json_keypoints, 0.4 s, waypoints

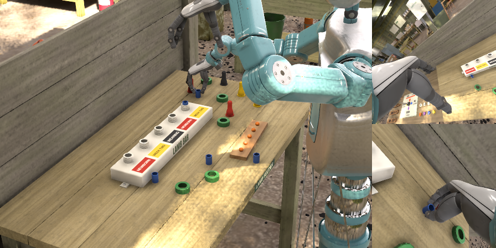R 574 -495 33, 1 0 -100, 99 -14 1, 18, tips 15 28 125, 24 59 126, 6 62 126. L 458 250 530, 0 0 -100, -100 0 0, 96, tips 15 12 123, 21 -106 124, 4 -106 125. Base. Camera 241 1664 1087, 15 -86 -48, -99 -16 -2
{"right": {"points": [573.0, -494.9, 153.0, 555.1, -492.4, 32.9, 592.5, -497.7, 33.1], "thumb": [14.9, 27.9, 124.8], "index": [24.1, 59.5, 126.2], "middle": [6.3, 61.8, 125.6]}, "left": {"points": [458.1, 250.8, 649.9, 400.3, 250.4, 529.8, 516.3, 250.4, 529.9], "thumb": [15.2, 12.0, 123.1], "index": [21.2, -105.7, 124.2], "middle": [4.1, -106.2, 125.3]}, "base": [0.0, 0.0, 0.000]}

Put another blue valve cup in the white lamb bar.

{"right": {"points": [572.4, -492.8, 163.0, 563.5, -491.7, 42.9, 583.4, -494.5, 43.1], "thumb": [16.0, 35.3, 122.6], "index": [22.9, 53.7, 124.0], "middle": [6.3, 58.4, 124.3]}, "left": {"points": [457.5, 250.2, 649.9, 399.5, 250.1, 529.9, 515.5, 250.1, 529.9]}, "base": [-0.7, -0.7, 0.000]}
